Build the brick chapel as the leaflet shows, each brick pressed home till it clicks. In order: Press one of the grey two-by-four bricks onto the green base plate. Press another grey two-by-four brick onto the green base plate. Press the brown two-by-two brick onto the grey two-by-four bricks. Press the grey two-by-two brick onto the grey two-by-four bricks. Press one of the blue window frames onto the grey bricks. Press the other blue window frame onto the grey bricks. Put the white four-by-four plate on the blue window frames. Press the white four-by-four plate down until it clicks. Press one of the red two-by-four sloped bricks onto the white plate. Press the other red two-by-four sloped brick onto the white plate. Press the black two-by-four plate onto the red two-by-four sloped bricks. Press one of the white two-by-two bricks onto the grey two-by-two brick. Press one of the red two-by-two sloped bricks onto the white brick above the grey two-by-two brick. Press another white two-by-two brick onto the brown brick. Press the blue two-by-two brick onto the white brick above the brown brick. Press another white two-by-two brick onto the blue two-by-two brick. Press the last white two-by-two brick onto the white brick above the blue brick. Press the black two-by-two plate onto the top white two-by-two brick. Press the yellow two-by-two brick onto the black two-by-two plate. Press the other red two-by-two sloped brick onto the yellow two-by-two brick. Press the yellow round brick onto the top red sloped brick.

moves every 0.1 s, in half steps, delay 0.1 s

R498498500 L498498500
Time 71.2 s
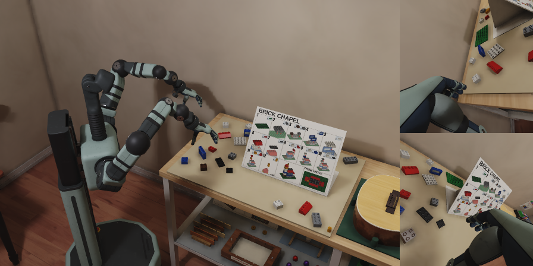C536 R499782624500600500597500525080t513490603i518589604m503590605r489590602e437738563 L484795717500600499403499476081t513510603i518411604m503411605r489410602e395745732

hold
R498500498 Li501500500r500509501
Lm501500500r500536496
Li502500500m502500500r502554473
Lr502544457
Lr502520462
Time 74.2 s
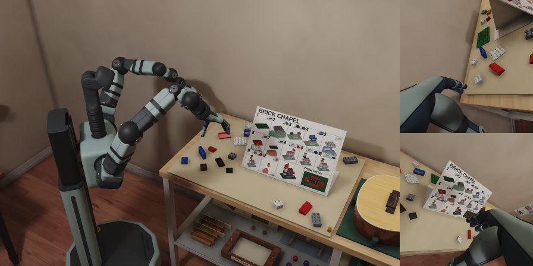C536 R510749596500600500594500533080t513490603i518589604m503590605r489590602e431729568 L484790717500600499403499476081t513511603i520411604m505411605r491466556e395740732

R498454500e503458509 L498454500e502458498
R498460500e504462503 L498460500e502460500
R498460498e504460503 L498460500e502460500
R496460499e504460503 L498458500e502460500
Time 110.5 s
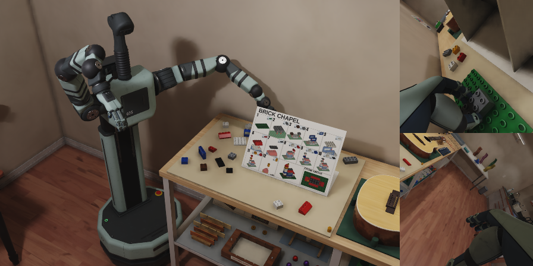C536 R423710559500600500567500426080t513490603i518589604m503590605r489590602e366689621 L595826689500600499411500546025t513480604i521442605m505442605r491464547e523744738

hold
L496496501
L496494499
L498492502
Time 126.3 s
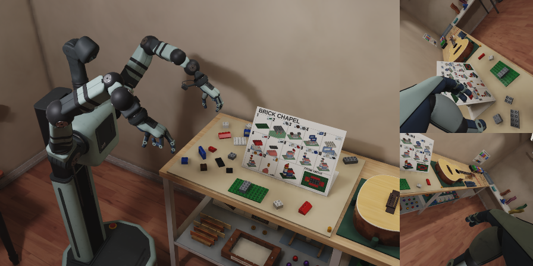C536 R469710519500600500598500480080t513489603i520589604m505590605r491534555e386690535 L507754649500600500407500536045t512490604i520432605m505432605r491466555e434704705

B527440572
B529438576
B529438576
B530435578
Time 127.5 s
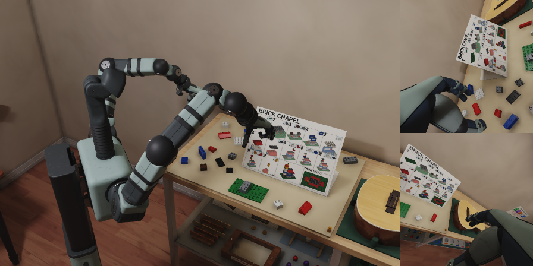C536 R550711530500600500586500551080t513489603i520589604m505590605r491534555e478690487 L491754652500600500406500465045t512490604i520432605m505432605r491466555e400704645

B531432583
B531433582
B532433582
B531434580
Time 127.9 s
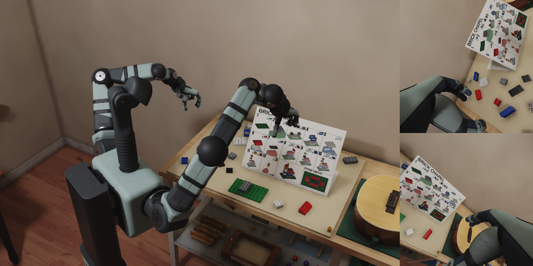C536 R573710547500600500570500571080t513489603i520589604m505590605r491534555e514690488 L485754651500600500418500442045t512490604i520432605m505432605r491466555e399704621

B530434580
B530435578
B529437575
B528438575
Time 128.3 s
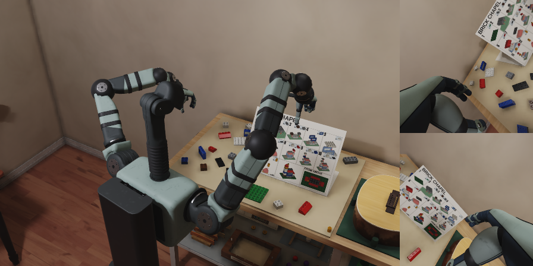C536 R591711569500600500551500586080t513489603i520589604m505590605r491534555e548690496 L481754648500600500435500424045t512490604i520432605m505432605r491466555e404704598

B527441573
B527442571
B526442570
B525445567
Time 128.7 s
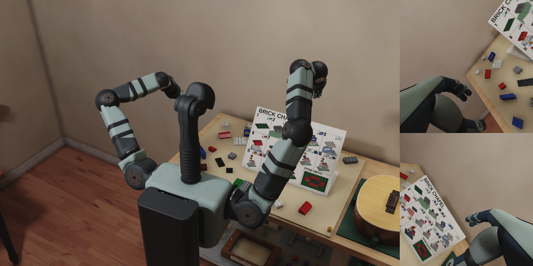C536 R601711592500600500531500595080t513489603i520589604m505590605r491534555e576690511 L477754645500600500453500412045t512490604i520432605m505432605r491466555e413704579

B524447564
B522449561
B521451559
B520454555
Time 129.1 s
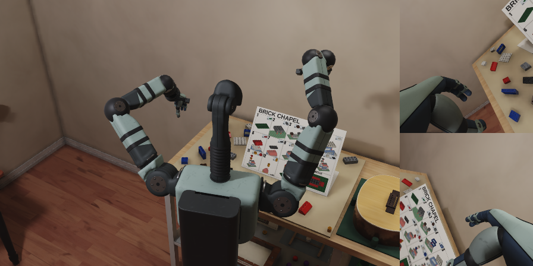C536 R607711613500600500512500599080t513489603i520589604m505590605r491534555e597690529 L475754641500600500471500404045t512490604i520432605m505432605r491466555e425704564

B519456553
B519458551
B517461547
B515464543
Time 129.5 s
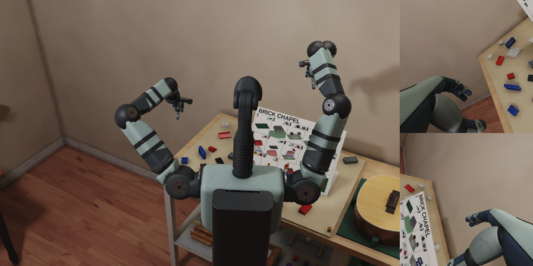C536 R608711631500600500496500600080t513489603i520589604m505590605r491534555e612690546 L473754638500600500486500401045t512490604i520432605m505432605r491466555e436704554

B514466540
B513469537
B511473533
B510476529
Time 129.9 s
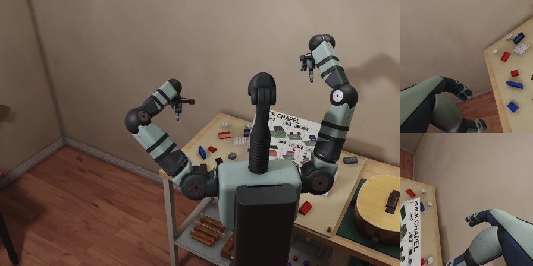C536 R608711644500600500485500599080t513489603i520589604m505590605r491534555e620689560 L472754635500600500498500400045t512490604i520432605m505432605r491466555e445704547

B509479525
B507482521
B506485517
B505488514
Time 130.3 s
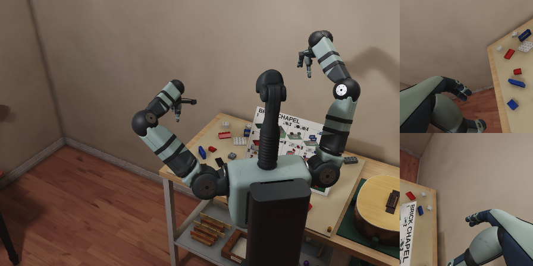C536 R606711652500600500478500598080t513489603i520589604m505590605r491534555e625689569 L472754634500600500505500400045t512490604i520432605m505432605r491466555e451704544

B503492510
B501496505
hold
hold
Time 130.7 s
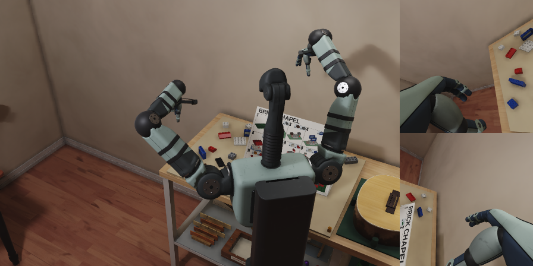C536 R606711654500600500476500597080t513489603i520589604m505590605r491534555e626689572 L472754633500600500507500400045t512490604i520432605m505432605r491466555e452704543

hold
hold
hold
B500500498
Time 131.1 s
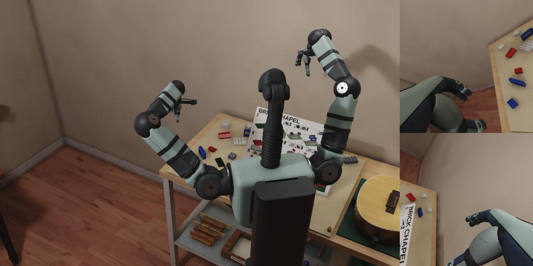C536 R605711653500600500476500597080t513489603i520589604m505590605r491534555e626690572 L472754633500600500506500400045t512490604i520432605m505432605r491466555e452704544

B499503487
B497507471
B496510455
B496512443
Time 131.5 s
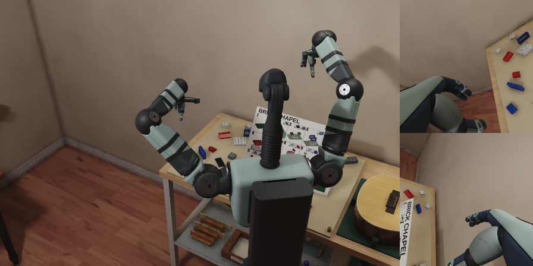C536 R614711648500600500484500599080t513489603i520589604m505590605r491534555e628689564 L479754638500600500498500400045t512490604i520432605m505432605r491466555e452704551

B495513438
B495513440
B496511449
B497508462
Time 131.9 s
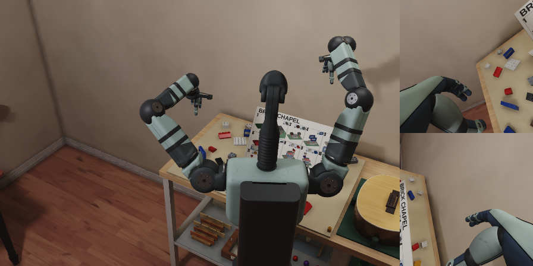C536 R631710633500600500502500600080t513489603i520589604m505590605r491534555e630690549 L497754648500600500480500402045t512490604i520432605m505432605r491466555e455704567

B498505479
hold
hold
hold
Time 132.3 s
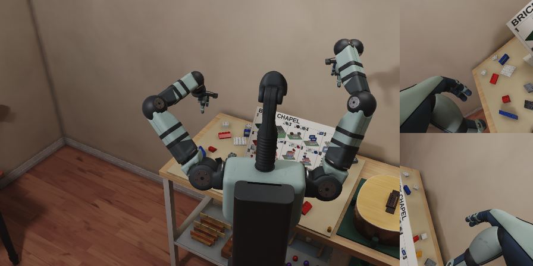C536 R634711630500600500506500600080t513489603i520589604m505590605r491534555e630690545 L501754650500600500477500403045t512490604i520432605m505432605r491466555e456704570

hold
hold
R518516499500494500500t500502501i500496501m500498500
R538538504500488500500t500505501i500492501m500495500
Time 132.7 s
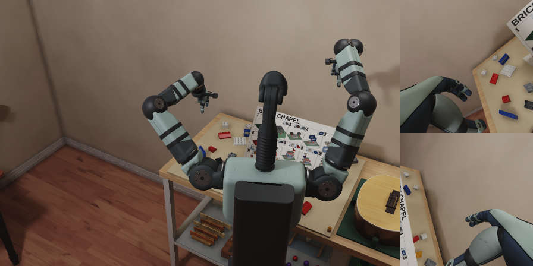C536 R636712630500600500504500600080t513490603i520588605m505589605r491534555e632690545 L500754649500600500477500403045t512490604i520432605m505432605r491466555e456704570

R558556507500482500500t500508501i500490501m500492500
R572568509500478500500t500510501i500490500m500490500
R576574507500478500500t500510500i500490500m500489500
R576576507500476500500t500511500i500491500m500489500
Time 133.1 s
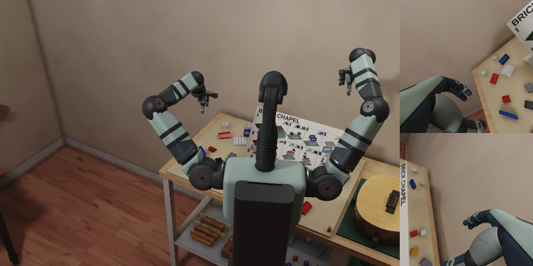C536 R648724632500600499491501600066t513499605i520576605m505580605r491534555e642695545 L501754649500600500477500403045t512490604i520432605m505432605r491466555e456704570

R572572509502476500500t500509500i500496500m500495500
R572572509502476500500t500504500i500497500m500495500
R570574508500476500500t500503500m500498500
R563578509500478500500t500513499i500493500m500493499r500500499
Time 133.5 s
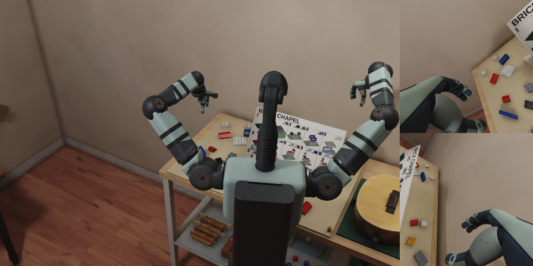C536 R666743635500600500470500595049t513509605i520569606m505571605r491534555e654706548 L501754649500600500477500403045t512490604i520432605m505432605r491466555e456704570

R555586510500480500500t500501500i500499500m500498500r500500501
R547592511500482500500r500500501
R535594511502488500500t500495500
R525598512502492500500
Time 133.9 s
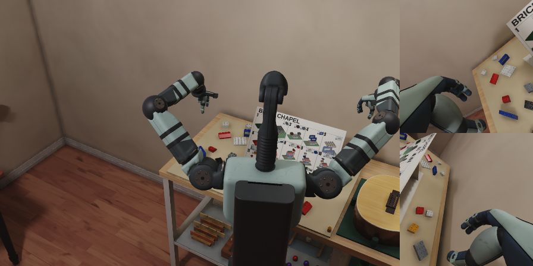C536 R677764638500600500458500591045t513511605i520568606m505568605r491534556e660717553 L501754650500600500477500403045t512490604i520432605m505432605r491466555e456704570

R514600512500492500500
R508600513500494500500
R504598515
R500596514502504498500
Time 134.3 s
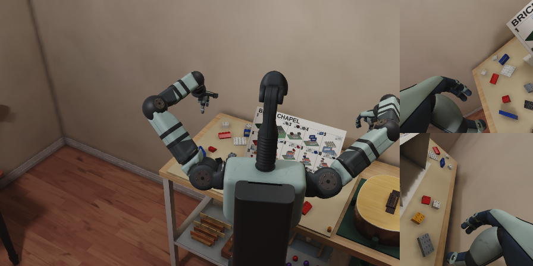C536 R680786641500600500454500589045t513510604i520568606m505569605r491534556e664728557 L501754649500600500477500403045t512490604i520432605m505432605r491466555e456704569

R498590516502518498500e515550508
R496584516500530500500e513550506
R492582515500536500500
R491576517502536500500
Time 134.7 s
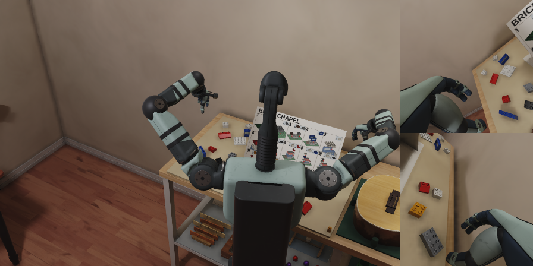C536 R679806646500600500472500596045t513510604i520568606m505569605r491534556e667738558 L501754649500600500477500403045t512490604i520432605m505432605r491466555e456704569

R492564513502530500500
R493544509500520498500
R495522503500510498500
hold
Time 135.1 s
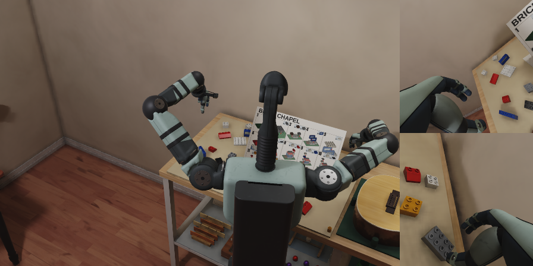C536 R678817648500600500488500599045t513510604i520568606m505569605r491534556e667743560 L501754650500600500477500403045t512490604i520432605m505432605r491466555e456704569

R498498498
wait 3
R498496498
R499496496
hold
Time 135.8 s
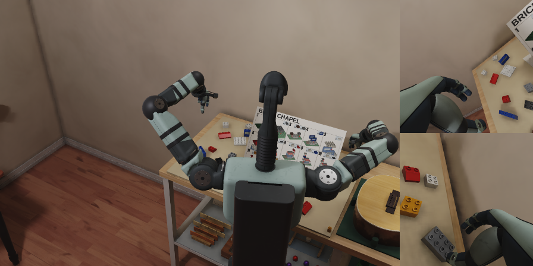C536 R678816648500600500488500599045t513510604i520568606m505569605r491534556e667742560 L501754649500600500477500403045t512490604i520432605m505432605r491466555e456704569

hold
hold
R494508497
R490520499
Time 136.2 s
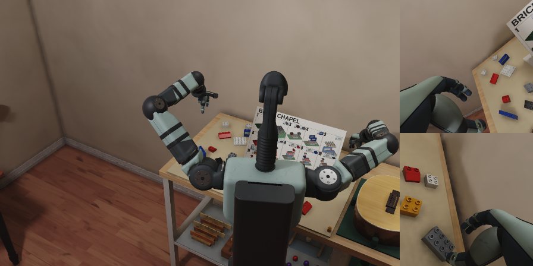C536 R678817648500600500488500599045t513510604i520568606m505569605r491534556e667742559 L501754649500600500477500403045t512490604i520432605m505432605r491466555e456704569

R488532498
R488538498500502500500
R492536497
R494530497
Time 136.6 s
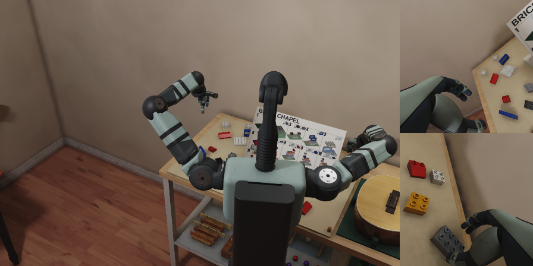C536 R676825648500600500489500599045t513510604i520568606m505569605r491534556e667746561 L501754649500600500477500403045t512490604i520432605m505432605r491466555e456704569

R496522497
R498516498
hold
R498500498
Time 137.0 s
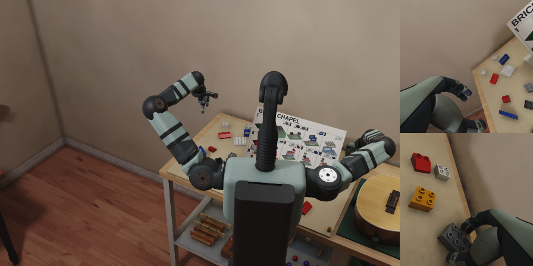C536 R676829648500600500489500599045t513510604i520568606m505569605r491534556e666748562 L501754649500600500477500403045t512490604i520432605m505432605r491466555e456704569

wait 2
R500498498t500502500i500498500m500498500
Rt500506500i500495500m500495500
Rm500495500
Rt500505500i500495500m500495500
